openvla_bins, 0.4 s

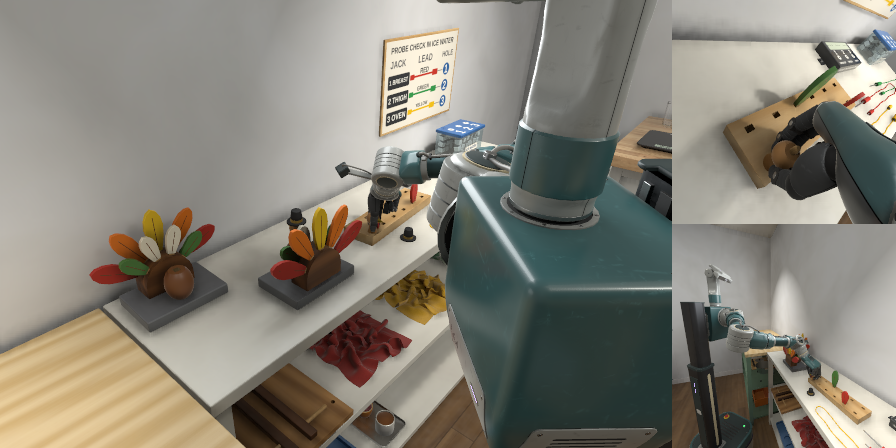R 95 -2 1192, -9 87 49, 13 -48 87, 11, tips 15 31 124, 24 59 125, 6 56 126, -9 40 59, -21 40 53. Base. Camera 619, 0 -88 -48

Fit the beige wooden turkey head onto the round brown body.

126 112 118 128 128 128 0 128 128 128 128 128 128 128 128 128 127 129 127 127 129 126 128 128 128
